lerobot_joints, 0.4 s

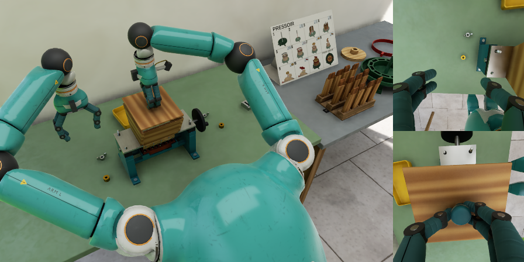R joints 148 39 -78 73 117 -104 -109, 498 17 270, 0 -1 -100, -100 0 0, 13, tips 0 -15 145, 12 16 147, -12 13 146. L joints 150 80 -90 96 -62 105 -42, 489 250 262, 0 0 -100, -2 -100 0, 75, tips 0 47 146, 12 -45 147, -12 -46 147. Torso joints 330. Base. Camera -280 277 921, 62 -35 -70, -49 -87 -1
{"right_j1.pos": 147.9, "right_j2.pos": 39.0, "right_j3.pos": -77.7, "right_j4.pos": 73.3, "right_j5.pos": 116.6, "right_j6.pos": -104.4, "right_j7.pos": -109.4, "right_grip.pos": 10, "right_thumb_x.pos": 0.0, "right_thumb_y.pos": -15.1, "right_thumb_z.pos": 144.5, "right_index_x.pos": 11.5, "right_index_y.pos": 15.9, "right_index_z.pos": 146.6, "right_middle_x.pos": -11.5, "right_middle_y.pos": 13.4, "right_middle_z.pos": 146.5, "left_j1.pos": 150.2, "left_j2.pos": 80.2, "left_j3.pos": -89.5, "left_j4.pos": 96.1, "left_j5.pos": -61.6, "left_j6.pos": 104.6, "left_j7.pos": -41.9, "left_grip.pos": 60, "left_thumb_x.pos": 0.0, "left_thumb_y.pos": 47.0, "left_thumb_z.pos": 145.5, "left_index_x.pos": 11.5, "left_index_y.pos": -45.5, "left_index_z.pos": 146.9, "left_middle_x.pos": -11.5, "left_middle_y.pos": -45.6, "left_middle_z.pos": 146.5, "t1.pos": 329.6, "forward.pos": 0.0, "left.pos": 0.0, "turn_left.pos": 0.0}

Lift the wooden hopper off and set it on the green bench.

{"right_j1.pos": 149.3, "right_j2.pos": 47.5, "right_j3.pos": -76.6, "right_j4.pos": 81.3, "right_j5.pos": 119.4, "right_j6.pos": -106.5, "right_j7.pos": -108.3, "right_grip.pos": 0, "right_thumb_x.pos": 0.0, "right_thumb_y.pos": 4.8, "right_thumb_z.pos": 134.6, "right_index_x.pos": 11.5, "right_index_y.pos": -1.6, "right_index_z.pos": 139.1, "right_middle_x.pos": -11.5, "right_middle_y.pos": -3.1, "right_middle_z.pos": 139.0, "left_j1.pos": 150.3, "left_j2.pos": 76.5, "left_j3.pos": -88.7, "left_j4.pos": 96.0, "left_j5.pos": -60.7, "left_j6.pos": 103.6, "left_j7.pos": -38.1, "left_grip.pos": 60, "left_thumb_x.pos": 0.0, "left_thumb_y.pos": 47.1, "left_thumb_z.pos": 145.5, "left_index_x.pos": 11.5, "left_index_y.pos": -45.5, "left_index_z.pos": 146.8, "left_middle_x.pos": -11.5, "left_middle_y.pos": -45.9, "left_middle_z.pos": 146.5, "t1.pos": 328.7, "forward.pos": -0.1, "left.pos": 0.1, "turn_left.pos": 0.0}
